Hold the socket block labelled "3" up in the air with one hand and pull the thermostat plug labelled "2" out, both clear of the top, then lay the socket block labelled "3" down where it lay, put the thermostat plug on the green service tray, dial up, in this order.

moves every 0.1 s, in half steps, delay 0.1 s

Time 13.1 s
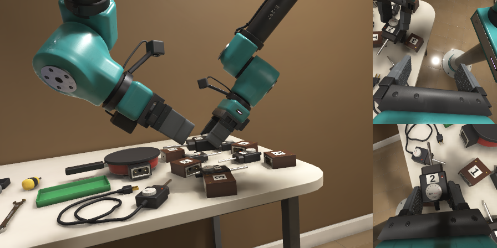C508 R510536416431572490486501599055 L493518370569564534540505409094

R394500516500496500500 L469464443503486497500
R398500516501496502500 L479478463501492497500
R396500517501496502500 L487488481500496500500
R396502517500496500500 L496496495
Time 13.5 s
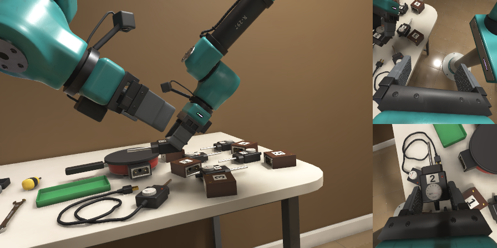C508 R487537419432572487482500598055 L485510356566560544551507414094

R396502517500496500500
R401502518501496502500
R404504516501496502500
R404506516501496502500
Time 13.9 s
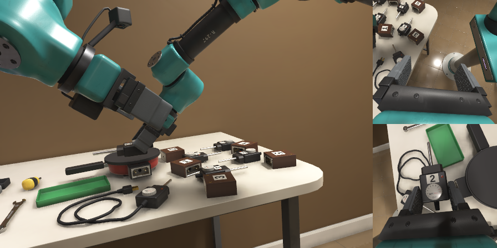C508 R462537423433572484477501597055 L484509354566561545552507415094

R404506516501496502500
R408508515501496502500
R415508515501496502500
R421508515501496502500
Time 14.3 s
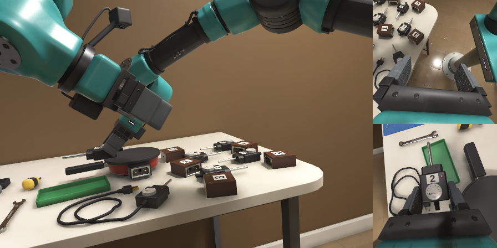C508 R443539426433572482474501597055 L484509354566561545552507415094

R439508512
R460506507500498500500
R478502505
hold
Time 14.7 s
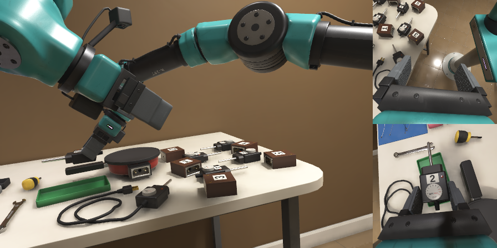C508 R427541429434572480472500596055 L484509354566561545552507415094

hold
hold
R497512497
R496528495501498502500
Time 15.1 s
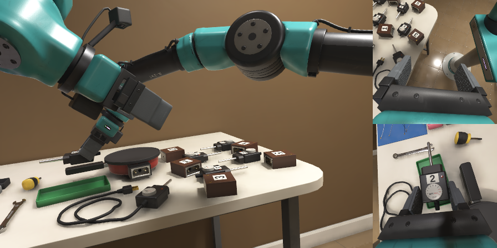C508 R426541429434572480472500596055 L484509354566561545552507415094

R496544495
R497552497500498500500
R497556497
R500552500
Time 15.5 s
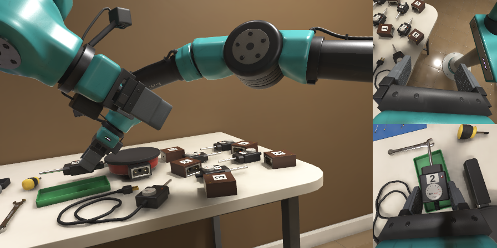C508 R426550428434572479470500595055 L484509354566561545552507415094

R501540502
R500532500
R500520500
R500510500
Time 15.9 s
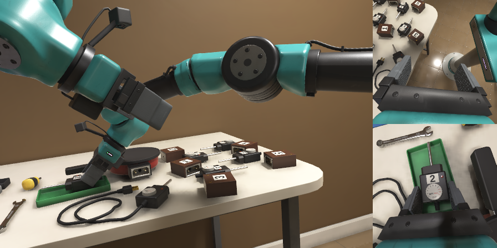C508 R426559428434572479470500595055 L484509354566561545552507415094

hold
hold
hold
R500500500500500500510
R500500500500500500506
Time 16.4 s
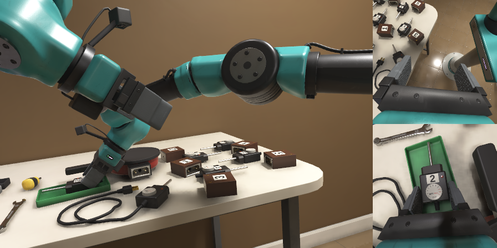C508 R426560428434572479470500595055 L484509354566560545552507415094

hold
hold
R500490500
R500474500
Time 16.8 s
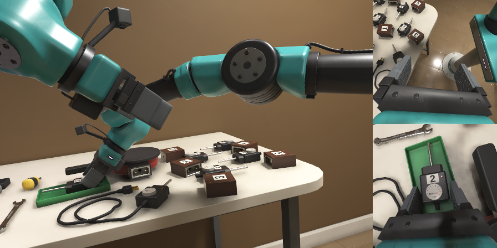C508 R426560428434572479470500595061 L484509354566560545552507415094

R501452502
R503432501
R511422503
R523420507
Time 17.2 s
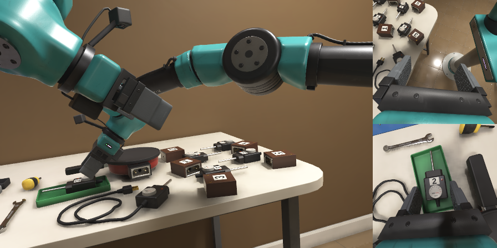C508 R426551428434572479470500595061 L484509354566560545552507415094

R535422512500500500533
R547426514
R549442516
R540458512
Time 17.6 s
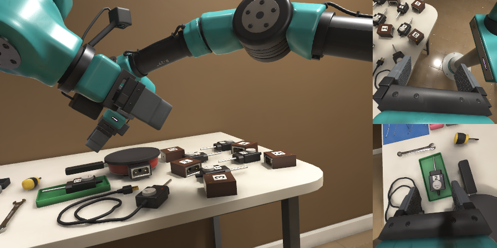C508 R433534430433572479470500595071 L484509354566560545552507415094

R523478507
hold
hold
hold
